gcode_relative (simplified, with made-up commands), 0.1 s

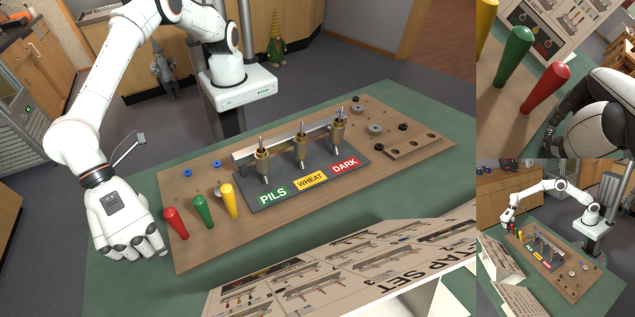R 699 -418 23, 5 1 -100, 97 23 5, 2, tips 21 53 177, 24 90 178, 8 62 99, -14 58 88, -30 57 79. Base. Camera 1019 -262 518, -69 16 -70, 36 92 -14

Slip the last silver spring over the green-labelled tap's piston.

G91 G1 X0.0 Y-0.1 Z0.3 A0.0 B0.0 C0.0 S0.0
M100 (middle) -0.1 0.1 -1.0
